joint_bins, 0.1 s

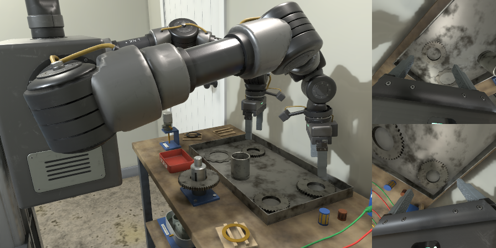R joints 103 0 -128 55 -65 27 5, 672 -137 88, 7 -6 -100, 61 79 0, 110. L joints 101 2 -125 51 -69 31 85, 665 149 87, 0 0 -100, -83 -56 0, 96. Torso joints 728. Base. Camera 57 -680 465, 36 87 -32, 92 -40 -5

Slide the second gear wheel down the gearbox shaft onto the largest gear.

124 128 127 126 130 126 128 254 128 127 127 127 128 129 127 223 128 128 128 128
